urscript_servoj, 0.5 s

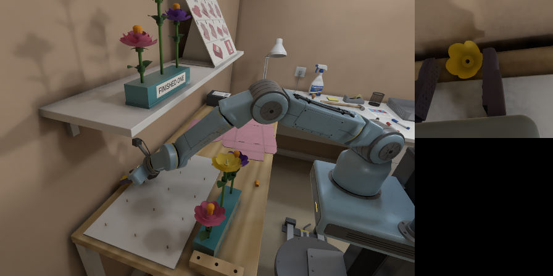R joints -26 66 -9 69 57 -15 149, 816 245 24, 82 6 -57, 6 -100 -1, 46. Torso joints 480. Base. Camera 390 753 535, 25 -83 -50, -95 -32 6
servoj([-0.4500, 1.1590, -0.1489, 1.2055, 0.9978, -0.2656, 2.6025])
rq_move(90)
set_torso([0.480])
set_base([0.000, 0.000, 0.0000])

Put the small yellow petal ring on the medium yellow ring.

servoj([-0.4592, 1.1788, -0.1662, 1.1773, 1.0185, -0.2510, 2.5897])
